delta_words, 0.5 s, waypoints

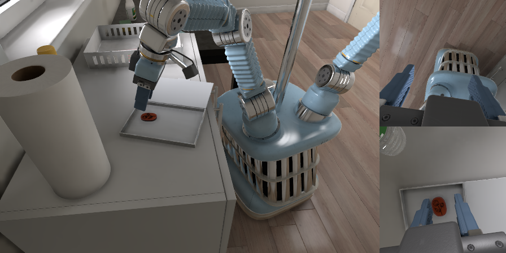R -123 363 501, -33 94 5, 17 0 99, 40. L 764 376 606, 0 100 0, -92 0 -39, 94. Camera 1275, -2 68 74, 100 2 0

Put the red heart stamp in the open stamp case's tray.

R left 3 up 21 away 121 tipnear 1 cw 10 tipright 2 open 17 L away 1 tipaway 0
